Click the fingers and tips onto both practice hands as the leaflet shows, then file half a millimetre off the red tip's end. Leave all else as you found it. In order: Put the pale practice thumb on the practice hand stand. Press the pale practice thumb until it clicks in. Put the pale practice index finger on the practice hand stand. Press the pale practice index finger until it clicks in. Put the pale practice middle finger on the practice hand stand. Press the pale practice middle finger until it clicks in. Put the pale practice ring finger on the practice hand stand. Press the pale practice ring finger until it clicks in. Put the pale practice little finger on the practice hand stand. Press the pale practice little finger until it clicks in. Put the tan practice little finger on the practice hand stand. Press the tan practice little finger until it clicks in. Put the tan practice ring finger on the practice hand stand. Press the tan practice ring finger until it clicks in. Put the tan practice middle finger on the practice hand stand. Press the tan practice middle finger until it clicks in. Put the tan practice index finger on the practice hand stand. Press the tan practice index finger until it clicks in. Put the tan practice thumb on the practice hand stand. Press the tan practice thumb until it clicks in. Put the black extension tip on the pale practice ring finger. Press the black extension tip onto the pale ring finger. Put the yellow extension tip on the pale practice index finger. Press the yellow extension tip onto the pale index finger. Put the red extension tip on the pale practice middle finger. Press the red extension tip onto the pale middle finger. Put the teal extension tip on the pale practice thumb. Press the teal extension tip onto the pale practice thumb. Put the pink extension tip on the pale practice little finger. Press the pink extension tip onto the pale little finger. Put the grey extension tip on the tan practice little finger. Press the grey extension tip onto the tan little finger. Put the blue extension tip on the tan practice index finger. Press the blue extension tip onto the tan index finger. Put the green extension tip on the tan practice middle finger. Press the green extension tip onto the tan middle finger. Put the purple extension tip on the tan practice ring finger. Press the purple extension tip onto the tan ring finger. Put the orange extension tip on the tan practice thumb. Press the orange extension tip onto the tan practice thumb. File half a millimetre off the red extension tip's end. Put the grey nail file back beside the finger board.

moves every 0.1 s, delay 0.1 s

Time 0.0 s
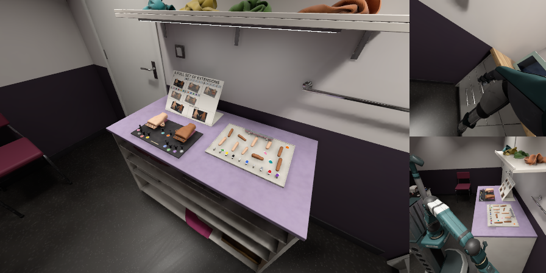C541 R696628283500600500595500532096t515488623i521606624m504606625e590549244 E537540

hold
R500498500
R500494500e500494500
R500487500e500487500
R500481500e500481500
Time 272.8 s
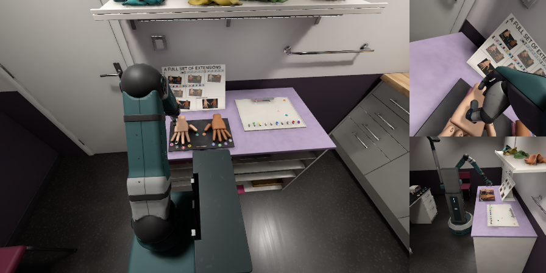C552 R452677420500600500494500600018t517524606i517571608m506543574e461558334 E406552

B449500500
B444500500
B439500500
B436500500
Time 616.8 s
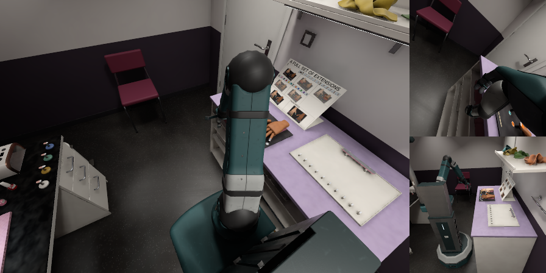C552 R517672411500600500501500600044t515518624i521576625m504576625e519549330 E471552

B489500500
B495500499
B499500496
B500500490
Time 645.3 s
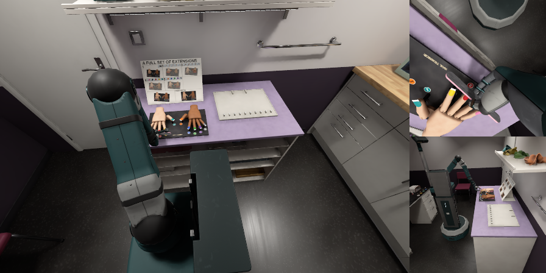C552 R425686403488535593486592464012t514532624i520559625m503560625e443559331 E405552

R513503501500503500500
R513503501500503500500
R512503501
R509502501500502500500
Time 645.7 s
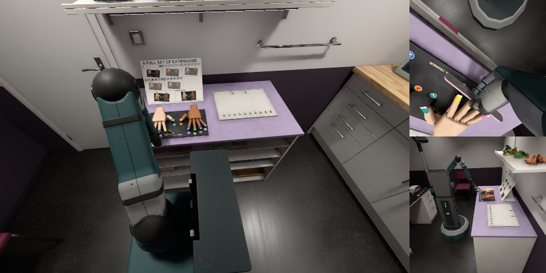C552 R430687403492535593484592464012t514532623i520559625m503560625e445559332 E405552

R502500501500501500500
R496499501500499500500
R491498500500498500500
R488497500500497500500
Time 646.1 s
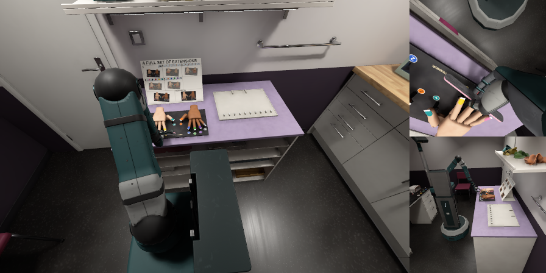C552 R431687403492535593484592464012t514532624i520559625m503559625e445560332 E405552

R486497500500497500500
R486498500500497500500
R488498500500498500500
R491499500500498500500
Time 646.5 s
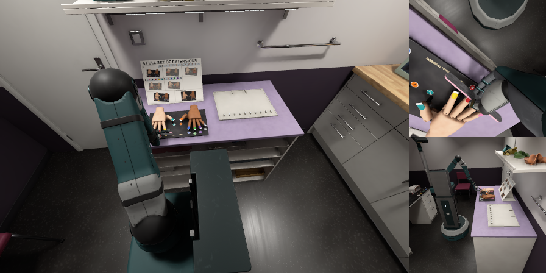C552 R426686403489535593485592464012t514532623i520559625m503560625e443559331 E405552

R497500500
R504501501500501500500
R509502502500502500500
R512503501500503500500
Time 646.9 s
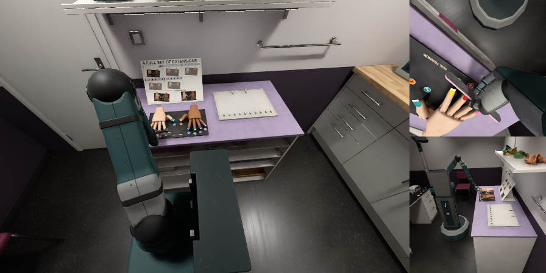C552 R425686403488535593485592464012t514532623i520559625m503560625e444559331 E405552

R513503501500503500500
R513503501500503500500
R512503501500503500500
R509502501
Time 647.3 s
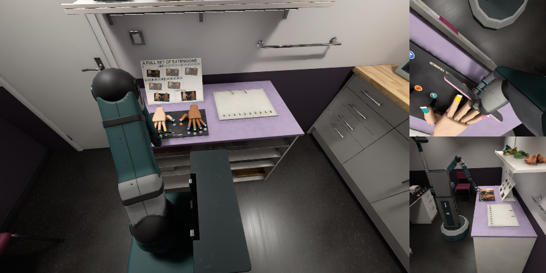C552 R430687403492535593484592464012t514532623i520559625m503560625e445560332 E405552

R502500501
R496499501500499500500
R491498500500498500500
R488498499500497500500
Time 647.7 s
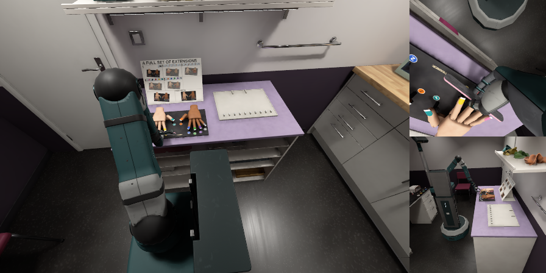C552 R431687403492535593484592464012t514532623i520559625m503560625e445560332 E405552

R491498496
R495499493500498500500
R496499489500498500500i500482492m501492497
R495498487500498500500
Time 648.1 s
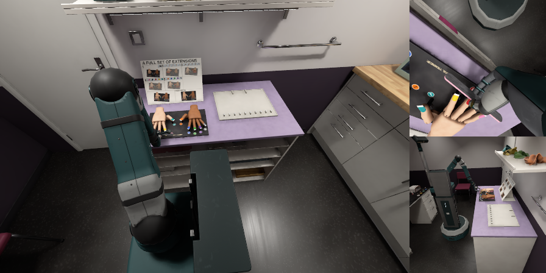C552 R427686401489535593485592464012t514532623i520559625m503560625e444559331 E405552

R495499488500498500500
R496499491
hold
hold
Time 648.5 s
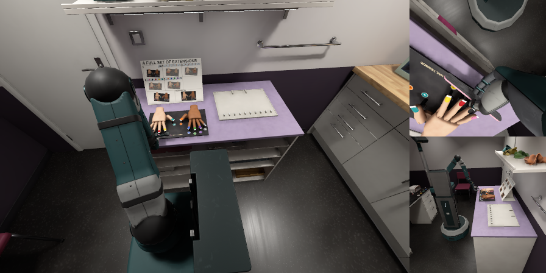C552 R426686396487535593486592464012t514532623i520559625m504560625e443557329 E405552

hold
hold
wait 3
R502501505
R504501510500502500500
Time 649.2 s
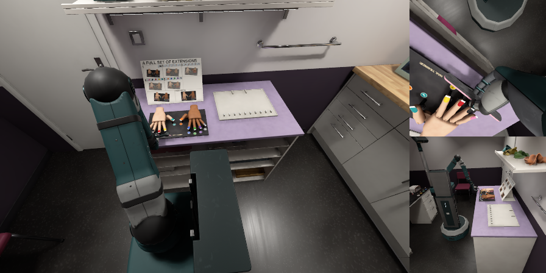C552 R426686397487534593486592464012t514532623i520559625m504560625e443558329 E405552

R506501512
R505501512500502500500
R503501510
R500500507
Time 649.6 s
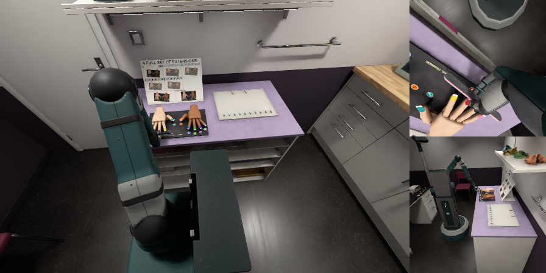C552 R428686402490535593485592464012t514532623i520559625m504560625e444559331 E405552

R495499504500499500500
R490498500500498500500
R488498500500498500500
R490498500500498500500
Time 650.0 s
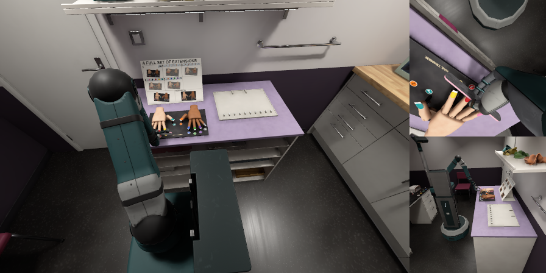C552 R425686402488535593485592464012t514532623i520559625m504560625e443559331 E405552

R498499500
R505501501500501500500
R510503501500502500500
R512503501500503500500
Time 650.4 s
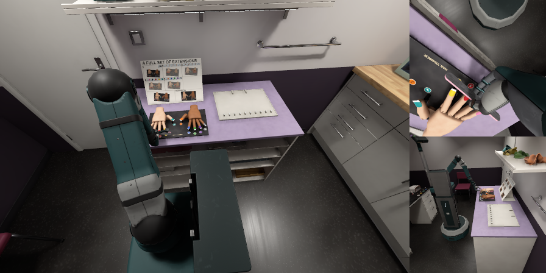C552 R426686403488535593485592464012t513532623i520559625m504560625e443559331 E405552

R513503501500503500500
R513503501500503500500
R511502501
R509501501500502500500
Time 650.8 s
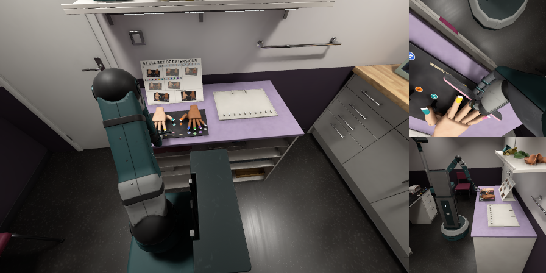C552 R431687403492535593484592464012t513532623i520559625m504560625e445560332 E405552

R503500501500501500500
R495499501500499500500
R490498501500498500500
R488498500500497500500
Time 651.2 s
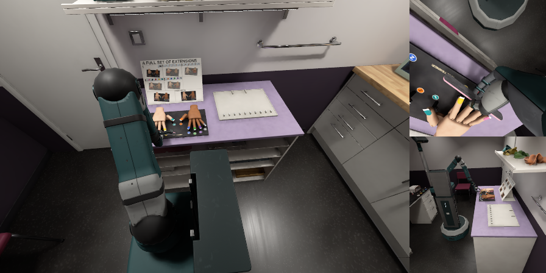C552 R430687403492535593484592464012t513532623i520559625m504560625e445560332 E405552

R486498500500497500500
R486498500500497500500t505525490
R488498500500498500500
R491498500500498500500
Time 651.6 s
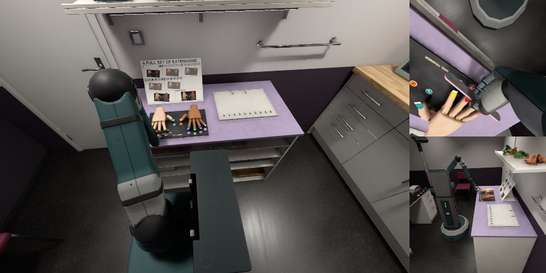C552 R425686403488535593486592464012t514532623i520559625m504560625e443559331 E405552

R497499500
R504501501500501500500
R510502501500502500500
R512503501500503500500
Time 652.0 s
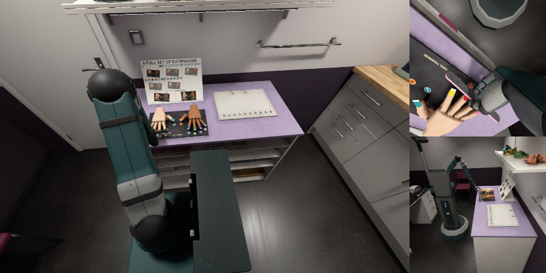C552 R425686403488535593486592464012t514532624i520559625m504560625e443559331 E405552

R513503501500503500500
R513503501500503500500
R512503501500503500500
R509502501
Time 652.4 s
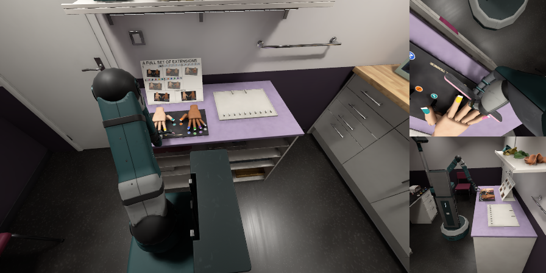C552 R430687403492535593484592464012t514532624i520559625m504560625e445560332 E405552

R502500501
R496499501500499500500
R490498501500498500500
R487497500500497500500
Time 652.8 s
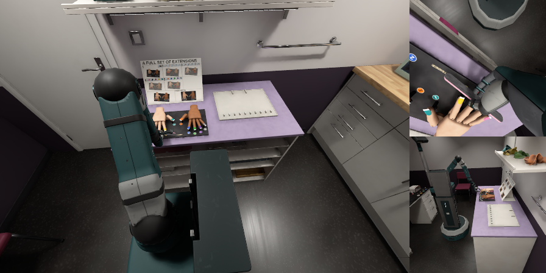C552 R430687403492535593484592464012t515532624i520559625m504559625e445560332 E405552

R487497500500497500500
R487498500500497500500
R488498500
R490499500500498500500
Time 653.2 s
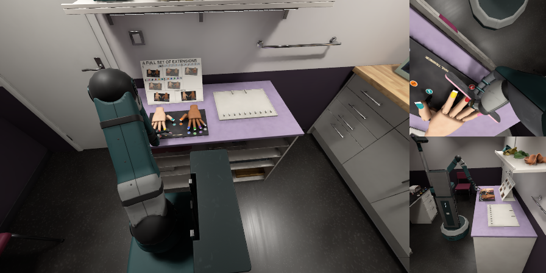C552 R425686403488535593486592464012t515532624i520559625m504559625e443559331 E405552

R497500500500499500500t502525490
R505501501500501500500
R510502501500502500500
R512503501500503500500
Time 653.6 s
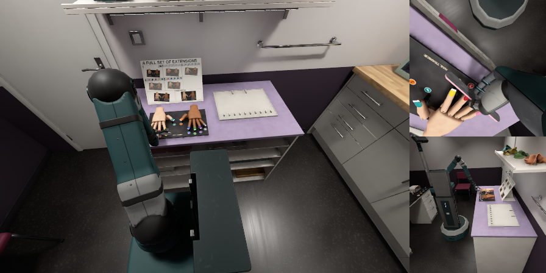C552 R425686403488535593485592464012t514532623i520559625m504560625e443559331 E405552

R513503501500503500500
R513503501500503500500
R512502501
R509502501500502500500
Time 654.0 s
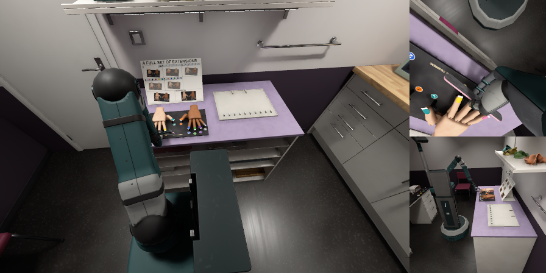C552 R430687403492535593484592464012t514532623i520559625m504560625e445560332 E405552

R502500501500501500500
R495499501500499500500
R490498501500498500500
R489498500500498500500
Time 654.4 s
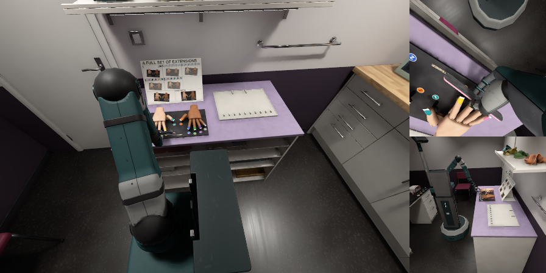C552 R430687403491535593484592464012t514532623i520559625m504560625e445560332 E405552

R491498496500498500500
R494499492500498500500
R496499488500498500500
R495498487500498500500
